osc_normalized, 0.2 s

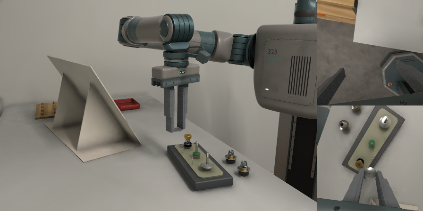R 548 -78 99, 0 -1 -100, 100 0 0, 29. L 446 373 197, 0 0 -100, 0 -100 0, 128. Base. Camera 1051 489 361, -60 -76 -26, -79 62 -1

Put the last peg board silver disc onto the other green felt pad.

[-0.015, 0.170, -0.001, 0.000, 0.000, 0.000, 0.99, 0.000, 0.002, -0.001, 0.000, 0.000, 0.000, -1.00, 0.000, 0.000, 0.000]
